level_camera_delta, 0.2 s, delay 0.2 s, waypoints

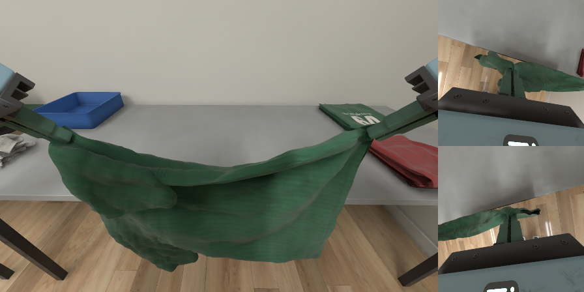R 277 143 254, -32 84 44, 94 35 0, 4. L -276 150 251, 31 84 45, 94 -35 0, 3. Base. Head 0 34. Camera 421, 0 56 83, 100 0 0

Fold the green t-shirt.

R501548507497499499502 L500549507494502500498 B500500500
